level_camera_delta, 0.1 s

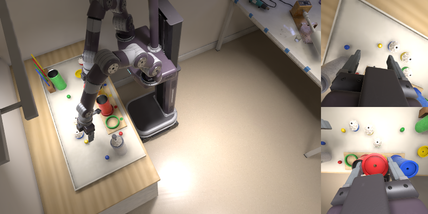R -409 1057 696, -25 95 -19, -62 -1 78, 72. L -411 1139 434, -22 95 -20, -67 0 74, 79. Base. Camera 2101, 0 88 47, 100 0 0

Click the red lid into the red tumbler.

R537514465499485499490 L500500500500500500500
